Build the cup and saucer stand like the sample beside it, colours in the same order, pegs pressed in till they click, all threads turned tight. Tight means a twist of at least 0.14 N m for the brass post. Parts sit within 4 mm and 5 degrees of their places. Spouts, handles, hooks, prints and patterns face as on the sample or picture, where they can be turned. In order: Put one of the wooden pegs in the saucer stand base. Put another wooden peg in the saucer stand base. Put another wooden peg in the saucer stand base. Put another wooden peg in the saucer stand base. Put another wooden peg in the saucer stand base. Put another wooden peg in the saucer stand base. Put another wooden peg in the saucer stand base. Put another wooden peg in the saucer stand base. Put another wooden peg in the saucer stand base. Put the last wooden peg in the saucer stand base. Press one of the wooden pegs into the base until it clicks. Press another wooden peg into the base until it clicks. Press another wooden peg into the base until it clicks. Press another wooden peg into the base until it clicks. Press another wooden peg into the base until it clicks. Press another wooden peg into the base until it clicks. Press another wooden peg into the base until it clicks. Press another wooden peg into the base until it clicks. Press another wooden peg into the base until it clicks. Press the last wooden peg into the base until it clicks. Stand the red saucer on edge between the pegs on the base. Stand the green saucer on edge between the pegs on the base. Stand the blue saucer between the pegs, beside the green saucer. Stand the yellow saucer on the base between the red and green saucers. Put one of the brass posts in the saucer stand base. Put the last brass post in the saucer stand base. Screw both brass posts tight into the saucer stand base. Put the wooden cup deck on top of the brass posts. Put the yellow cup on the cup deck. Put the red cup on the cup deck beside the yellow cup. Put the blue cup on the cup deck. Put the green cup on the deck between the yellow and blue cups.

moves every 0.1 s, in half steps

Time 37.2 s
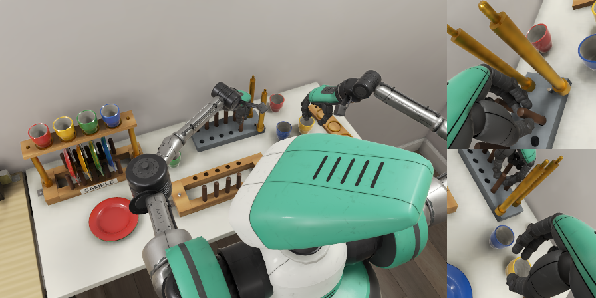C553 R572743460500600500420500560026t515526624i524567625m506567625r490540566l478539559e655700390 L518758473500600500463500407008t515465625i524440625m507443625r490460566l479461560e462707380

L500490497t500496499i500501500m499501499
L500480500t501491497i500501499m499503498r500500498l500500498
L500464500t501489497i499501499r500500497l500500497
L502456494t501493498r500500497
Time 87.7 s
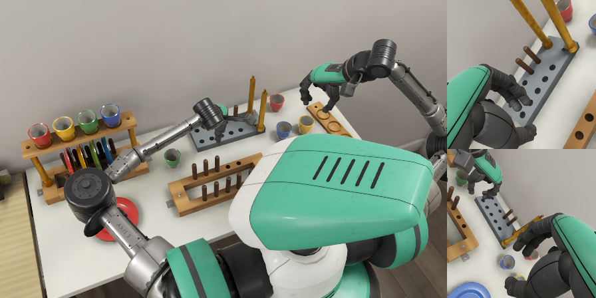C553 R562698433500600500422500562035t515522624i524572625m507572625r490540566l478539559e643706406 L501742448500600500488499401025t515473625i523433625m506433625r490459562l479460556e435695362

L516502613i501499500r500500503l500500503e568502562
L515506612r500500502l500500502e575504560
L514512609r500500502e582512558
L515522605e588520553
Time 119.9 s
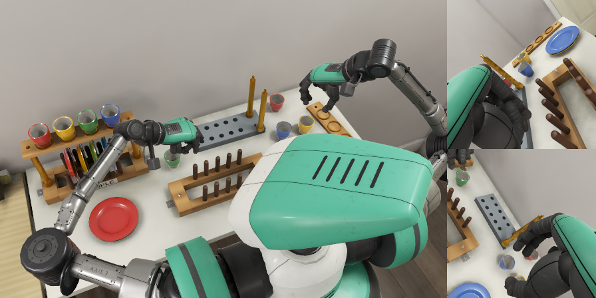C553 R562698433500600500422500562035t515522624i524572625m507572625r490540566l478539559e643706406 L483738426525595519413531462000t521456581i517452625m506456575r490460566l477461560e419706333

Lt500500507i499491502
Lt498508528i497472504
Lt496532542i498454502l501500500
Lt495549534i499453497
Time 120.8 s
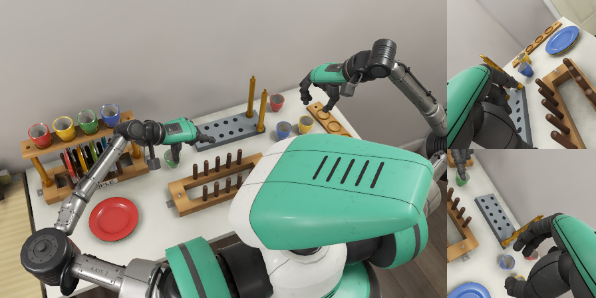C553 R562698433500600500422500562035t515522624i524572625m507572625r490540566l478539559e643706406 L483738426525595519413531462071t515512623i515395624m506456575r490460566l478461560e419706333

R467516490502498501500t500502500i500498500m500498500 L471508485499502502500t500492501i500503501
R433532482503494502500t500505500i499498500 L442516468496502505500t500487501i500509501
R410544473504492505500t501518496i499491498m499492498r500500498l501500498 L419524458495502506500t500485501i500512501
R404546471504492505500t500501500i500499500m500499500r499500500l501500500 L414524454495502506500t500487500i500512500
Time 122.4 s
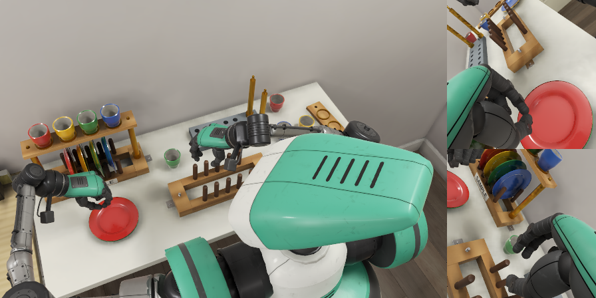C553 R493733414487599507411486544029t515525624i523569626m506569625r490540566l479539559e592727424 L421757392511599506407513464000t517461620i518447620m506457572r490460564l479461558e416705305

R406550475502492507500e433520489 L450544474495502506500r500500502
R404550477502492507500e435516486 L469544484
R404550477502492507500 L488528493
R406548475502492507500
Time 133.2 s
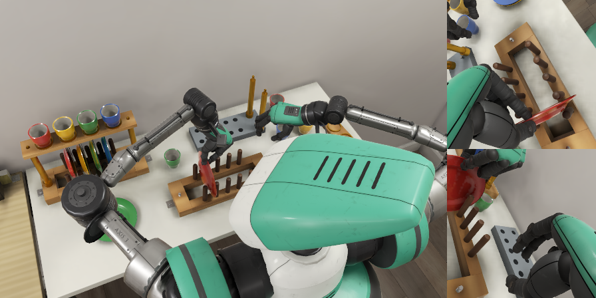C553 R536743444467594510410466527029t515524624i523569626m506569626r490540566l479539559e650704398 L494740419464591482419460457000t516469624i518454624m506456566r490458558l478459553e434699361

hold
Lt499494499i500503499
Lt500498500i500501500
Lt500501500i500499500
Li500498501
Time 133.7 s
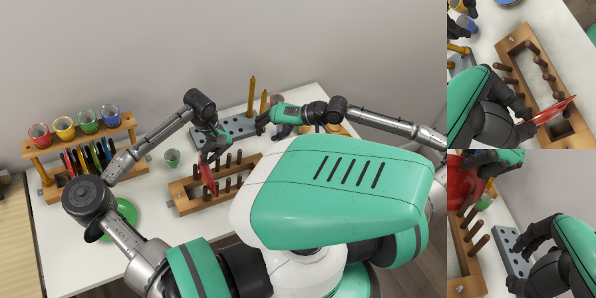C553 R536743444467594510410466527029t515524624i523569626m506569626r490540566l479539559e650704398 L494740419464591482419460457000t516471625i518455623m506456566r490458558l478459553e434699361

Lt500501499i499497501
Lt500501500i499495502
L500494500t500504500i498491502m500500501r500501501l500500501
L500488500t500506500i498484501m500500505r500500502
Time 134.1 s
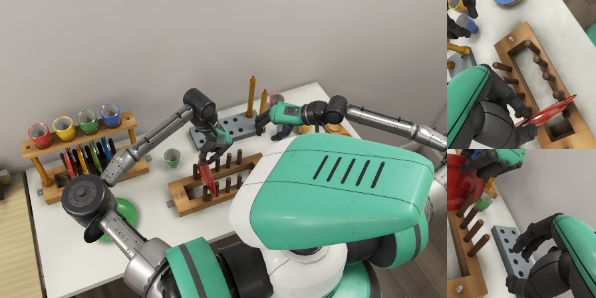C553 R536743444467594510410466527029t515524624i523569626m506569626r490540566l479539559e650704398 L494740420464591482419460457007t516474625i517449625m506456566r490458559l478459553e434699361

L502478501t499503500m500500506r501503504l501503503
L506470502t499499500m500500502r501503504l501502504
L510458503t499497500m500500502r500502504
L514452505t500496500m500500502
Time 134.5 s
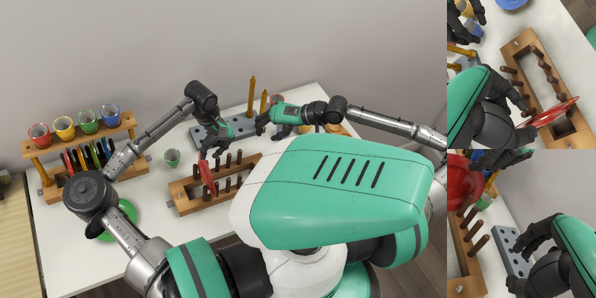C553 R536743444467594510410466527029t515524624i523569626m506569626r490540566l479539559e650704398 L495733420464592482419460457013t515475625i515438625m506456571r490461563l479461557e435696362

L510466503t500495500m500501503r500500502l500500502
Lm500500502
Lr500499501
Lr500499501
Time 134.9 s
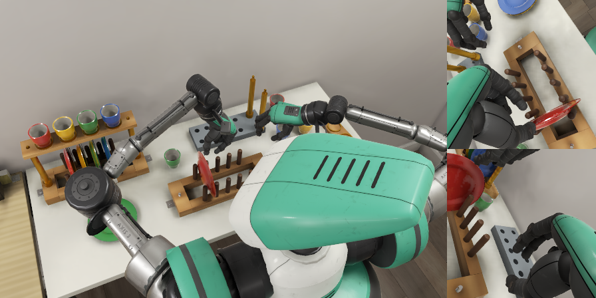C553 R536743444467594510410466527029t515524624i523569626m506569626r490540566l479539559e650704398 L496730420464592482419460457008t515470625i515437625m507456574r490460565l478461559e436695363

R493498500 L494498498t500502500i500497500
R462496501 L471490488504500495500t500505500i500494500
R425496505498502499500 L443486476506502489500t500505500
R397494506500504497500 L417500467507502485500e437516418
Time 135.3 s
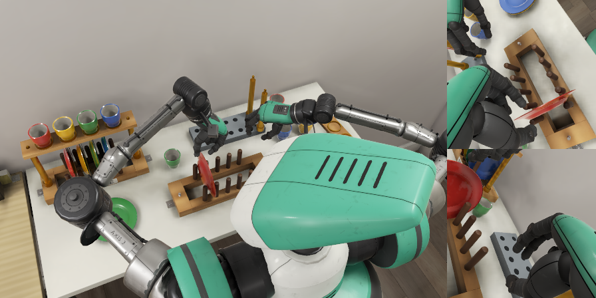C553 R529743444467594509410466528029t515524624i523569626m506569626r490540566l479539559e645708404 L491728418467593484418463456015t515474625i516432625m507456574r490460566l478461559e432696358

R387492506500506497500e410528577 L404520461506502482500
R384492506e402522571 L402532460509502482500
R387490506501504498500 L404534461509502482500
R388492502501506498500 L407538461508502483500
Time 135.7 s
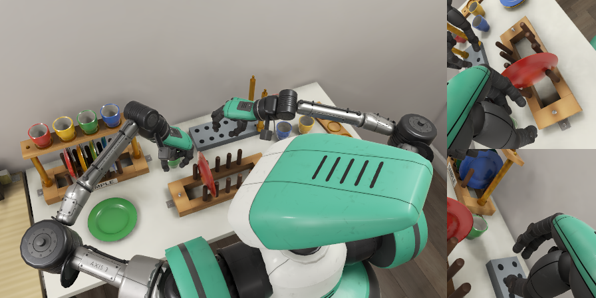C553 R502741446470595510410468531029t515524624i523569626m506569626r490540566l479539559e625713419 L469735409480598491413479456016t515475625i515431625m507456574r490460566l478461559e420701336

R388492497501506498500 L407538461508504483500
R388494485500504497500 L407540461508504483500
R391492471501504498500e390500524 L405538462506502482500
R396492455500506500500e395498515 L405538462506502482500
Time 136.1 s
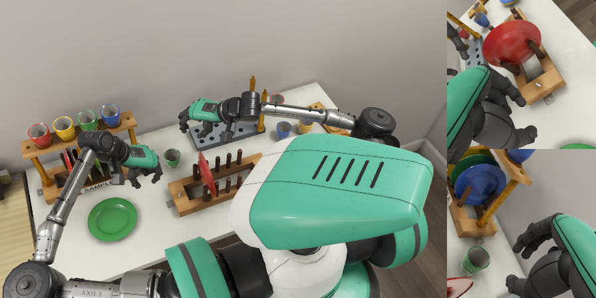C553 R479740442472595511411470534029t515524624i523569626m506569626r490540566l479539559e601715427 L449744401493600497410492457016t515475625i515431625m507456574r490460566l478461559e416705316

R403492443500506500500e400498506 L407538461508502483500
R413494430501504498500 L407540461508502483500
R420492421501504498500 L405538462508502483500
R425494414498504499500 L407542464508502483500
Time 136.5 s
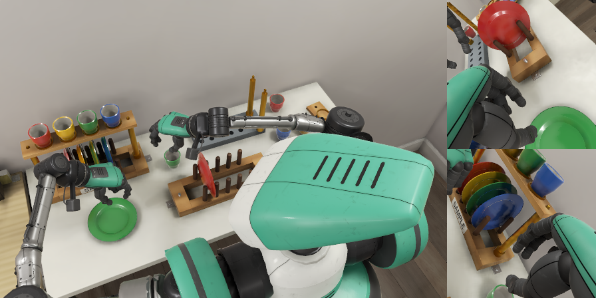C553 R461738427473596511412471537029t515524624i523569626m506569626r490540566l479539559e581715427 L430752393505600503409506458016t515475625i515431625m507456574r490460566l478461559e416705304

R428496414498504499500 L408544465508504483500
R430508413500504497500e414496477 L413548466508504483500
R433524416501504498500e418500472 L422550470507502485500
R442550425500504500500 L444552477504502488500
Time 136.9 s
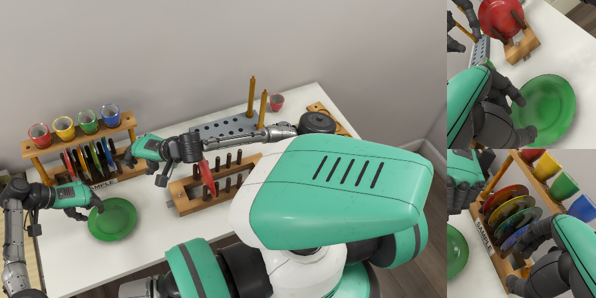C553 R447742409475596512412472540029t515524624i523569626m506569626r490540566l479539559e563715422 L413762386517598508410519460016t515475625i515431625m507456574r490460566l478461559e417707302

R454574439498504499500 L467550487503502492500
R469590461498504499500 L486530495
R484596478498504499500e483540477 L498510499501500498500
R495586491500504500500e495534484 L503500500500500500500
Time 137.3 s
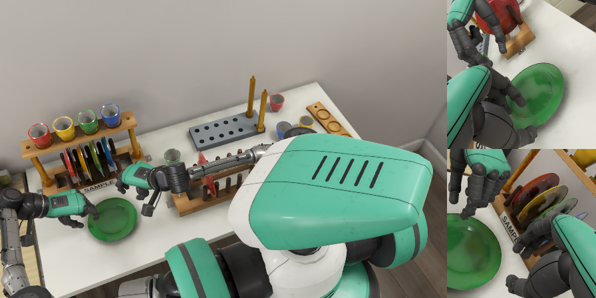C553 R441760402477597511413474543029t515524624i523569626m506569626r490540566l479539559e555723415 L410768385521597509411523461016t515475625i515431625m507456574r490460566l478461559e417710305

R500568497
R500540500 L500498500
hold
hold
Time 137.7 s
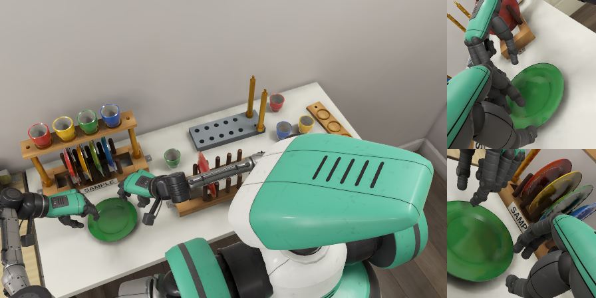C553 R440768401476596512414474543029t515524624i523569626m506569626r490540566l479539559e555727414 L410768385520598509411522461016t515475625i515431625m507456574r490460566l478461559e417710305

hold
hold
R498514499 L503516502
R497528498 L508532503
R494528495 L509532505
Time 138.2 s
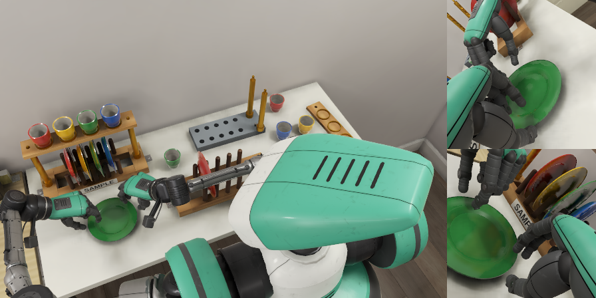C553 R440771401476596512414474543029t515524624i523569626m506569626r490540566l479539559e554728413 L411772386520598509410522461016t515475625i515431625m507456574r490460566l478461559e417711305

R491516495 L508520503
R491508495 L512510504e499494502
R491502495 L516502505501500498500
L510498503507500485500
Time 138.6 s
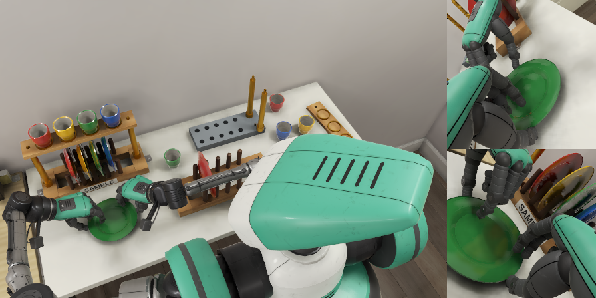C553 R438773400476596512414474543030t514524624i523569626m506569626r490540566l479539559e553729411 L413774386520597509411522461019t515478625i515431625m507456574r490460566l478461559e417711306

L500496500512500471500
L494496498515500464500
Rt503502500 L491496498515500464500t500495499
L492496497515500464500t500495499
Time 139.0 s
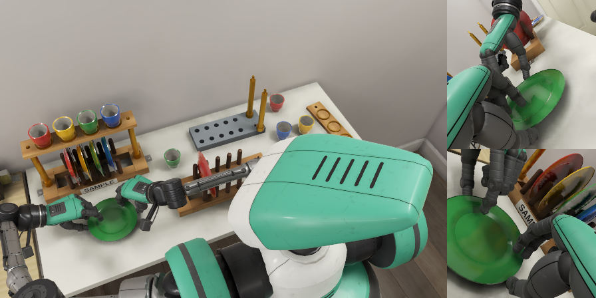C553 R438773400476596512414474543031t514523624i523569626m506569626r490540566l479539559e552729411 L413772386544588519419548465018t515477625i515431625m507456574r490460566l478461559e417715309

Rt503503500 L494496498516500467500t500495499
L503496500510500477500
L510496503
L510496503
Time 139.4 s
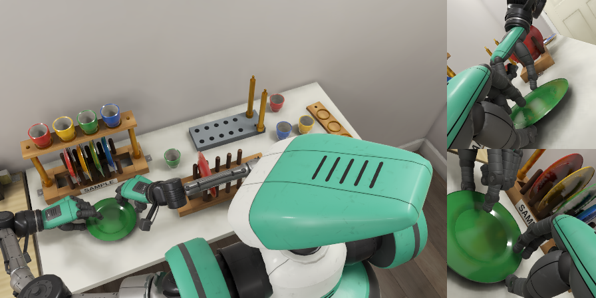C553 R438773400476596512414474543029t516525624i523569626m506569626r490540566l479539559e552729411 L414771387555580524427560468015t515474624i515431625m507456574r490460566l478461559e418719313

hold
Lt500499500
hold
L500498500t500501500i499502500
R503502500507502510500 L502496501i500504500e502508497
R507504498513502523500 L503492502t500501500i500504500e504508495
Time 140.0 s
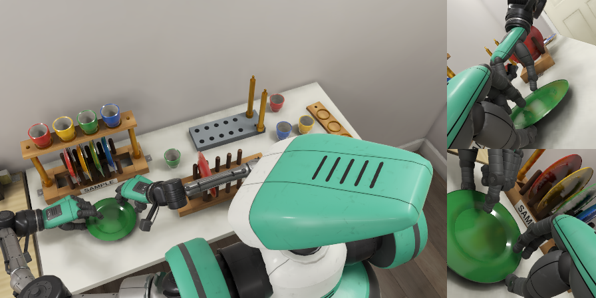C553 R438773400474596514415471543029t516525624i523569626m506569626r490540566l479539559e553730411 L414771387555580524427560468015t515475624i515433625m507456574r490460566l478461559e418719312

R511502496515500529500t500500499 L504488501i500505500e502504494
R511498496514498531500t499500500 L504482501i500505500
R508500496514500528500t499499500 L506482499i500505500
R507500498513500525500 L504482501i500505500
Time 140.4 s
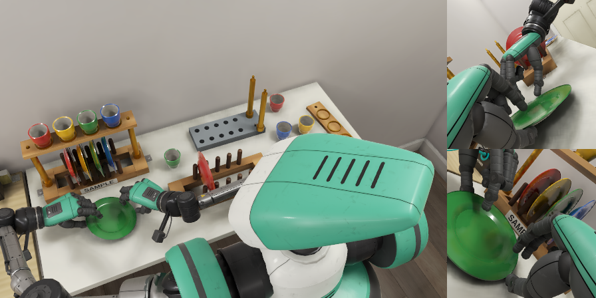C553 R439773400455586523423449539029t515525624i523569626m506569626r490540566l479539559e560737411 L415768387555580524427560468013t515476624i515439625m507456574r490460566l478461559e418719311

R507500498509500517500 L504482501i501505500
R506500499505500509500 L504484501i501505500
L504488501i501505500
L503492502i500505500
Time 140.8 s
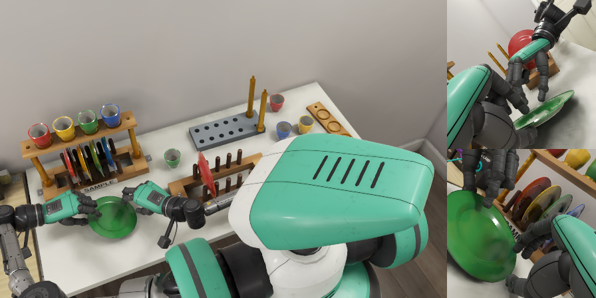C553 R440772400447581527428441536029t515525624i523569626m506569626r490540566l479539559e562740410 L416765387555580524427560468011t515476624i516445626m507456574r490460566l478461559e418718309

L503492502t500498500
L504492501500500503500t501494499i501504498m500500499
L503494500t501489498i501507496m500500497r500500497l501499498
L500498500499500502500t501488497i502508496
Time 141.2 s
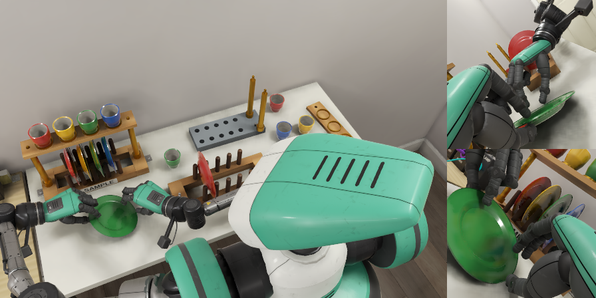C553 R440772400448581527428441536029t515525624i523569626m506569626r490540566l479539559e562740410 L416764388554581524426559468003t516472624i517451624m507456573r490460565l479461559e418717309

Li501505498m500500497r500500497l501499497
Lt500493499i501505499m500500497r500500497
R502498501 L500496500t500494499m500500497l500500498
R508492506496500495500 L503490500498500506500t500495499m500500497r500500497l500500498
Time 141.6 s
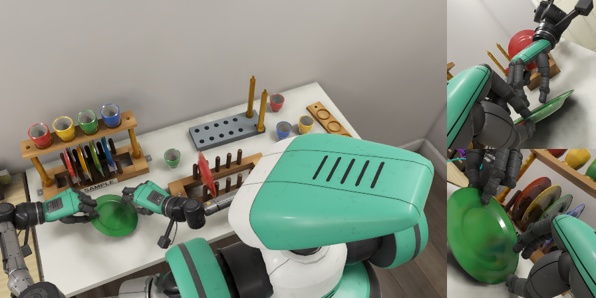C553 R440772400448581527428441536029t515525624i523569626m506569626r490540566l479539559e563740410 L416764388554581523426559468000t515468623i518453624m507456569r491460561l479460555e418717309

R517486511493500490500e507476520 L504482501496500512500t500494499m500500497r500500497l500500498
R522478514491500483500e506464528 L509472502491500521500i500504499m500500497l500499498
R523474516490500477500e502458527 L512464504488500529500t500495499i500503499m500500497r499499498l500499498
R523470516486500472500e498452526 L516454505486502532500i500504499m500499498
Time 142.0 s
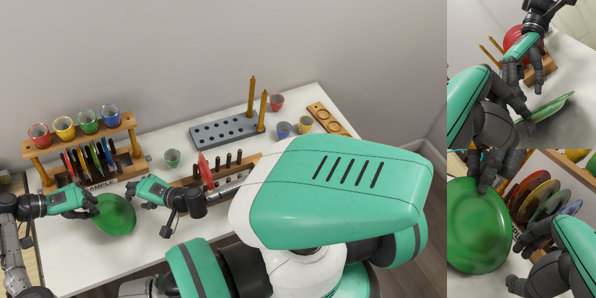C553 R444769402457588522422452540029t515525624i523569626m506569626r490540566l479539559e564734415 L417759388542589518418546465000t515468624i517453624m507456565r490460558l479459553e417712305

R520464513485500473500e494448524 L518446506484500533500t501495499r500498499
R512436507491500483500 L518440506486500535500r500498500
R504408501 L518434506486500535500t501493499i501506498m500500501
R501392498 L516432505485500536500
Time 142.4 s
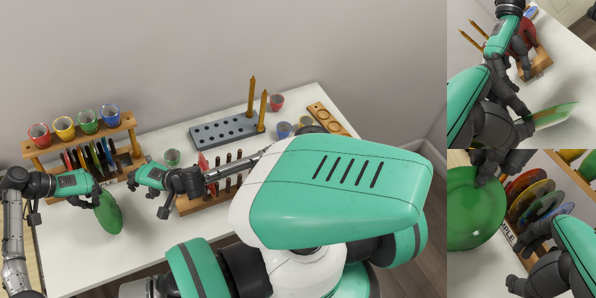C553 R447757404469594516416465542029t515525624i523569626m506569626r490540566l479539559e563724419 L420748389519598508410520461000t515468624i517453624m507455564r490458557l478459552e417707302

R503388500e490444513 L516434505485500536500t501492499
R508390503e495442514 L517440508486500535500l500500501
R518394506e505446514 L520444507486500532500
R539406518 L535438514490500523500t501493498
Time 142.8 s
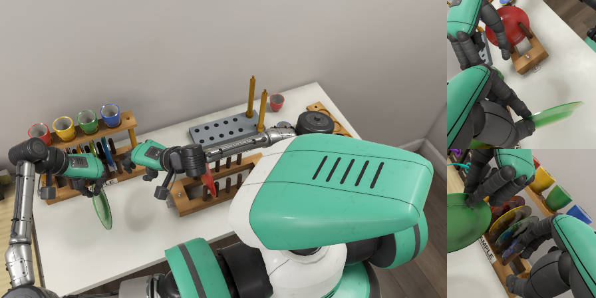C553 R448737404469594516416465542029t515525624i523569626m506569626r490540566l479539559e562712422 L422736390496600499408496460000t515468625i517453624m507455565r490457558l478459553e416704306

R562422528 L554432522496498512500
R583452536 L574440529497498508500
R595480540 L587450534496498505500
R600504544e607508519 L592456538496498505500e504492561
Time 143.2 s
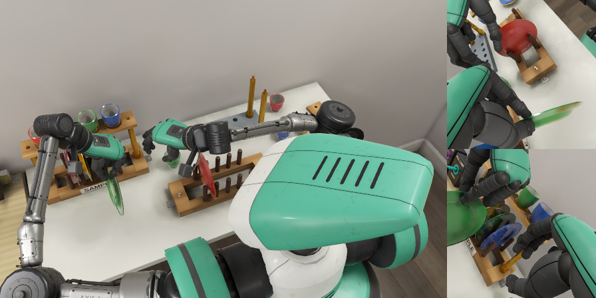C553 R462723410469594516416465542029t515525624i523569626m506569626r490540566l479539559e576709427 L434724395487599495410486459000t515468625i517453624m507455565r490457558l478459553e416703316

R599518546e613512511 L592460538496498505500e507488563
R599524546e616514501 L593464536498498506500
R598524543e619514490 L593466536499498504500
R598524543e619510480 L593466536499498504500
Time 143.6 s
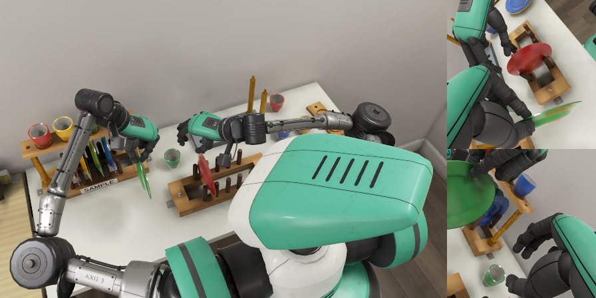C553 R485727421469594516416465542029t515525624i523569626m506569626r490540566l479539559e600712427 L455715404483598492411481458000t515468625i517453624m507455565r490457558l478459553e418700330

R598524543e619504470 L593464536498498506500
R600524544e617498459 L593464536498496506500
R600524544e615490449 L593464536496496505500
R598522543 L592466538498498503500
